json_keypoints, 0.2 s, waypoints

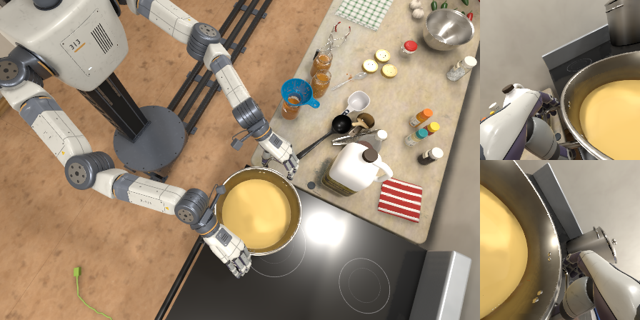R 852 -302 72, 25 -38 -89, 97 7 24, 78, tips 15 2 126, 22 97 126, 3 92 126, -12 91 122, -27 92 108. L 830 3 67, 26 -25 -93, -97 -8 -25, 73, tips 14 -6 125, 21 -99 125, 3 -88 126, -12 -88 122, -27 -89 109. Base. Camera 866 -279 918, -18 27 -95, 84 54 0
{"right": {"points": [821.1, -256.5, 179.1, 804.4, -305.9, 60.5, 898.9, -298.7, 84.4], "thumb": [14.7, 1.9, 125.9], "index": [21.8, 97.5, 125.6], "middle": [3.1, 91.9, 126.4], "ring": [-12.3, 90.9, 121.6], "little": [-27.3, 92.3, 108.1]}, "left": {"points": [798.8, 32.9, 178.9, 785.0, -0.3, 55.4, 874.4, 7.1, 78.2], "thumb": [13.7, -5.9, 125.0], "index": [20.5, -98.6, 125.1], "middle": [3.3, -88.4, 125.6], "ring": [-12.3, -88.4, 121.5], "little": [-27.2, -89.0, 109.3]}, "base": [0.0, 0.0, 0.000]}

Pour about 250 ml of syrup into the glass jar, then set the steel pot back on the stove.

{"right": {"points": [821.8, -256.1, 175.5, 805.4, -306.1, 58.1, 895.3, -299.2, 79.1], "thumb": [14.7, 0.9, 125.9], "index": [21.8, 98.5, 125.6], "middle": [3.1, 92.9, 126.4], "ring": [-12.3, 91.9, 121.6], "little": [-27.1, 92.4, 108.3]}, "left": {"points": [798.8, 31.4, 177.4, 786.8, -1.1, 54.5, 871.0, 5.4, 75.4], "thumb": [13.7, -4.9, 125.0], "index": [20.5, -99.6, 125.1], "middle": [3.3, -89.4, 125.6], "ring": [-12.3, -89.4, 121.6], "little": [-27.5, -90.4, 109.3]}, "base": [0.0, -0.4, 0.000]}
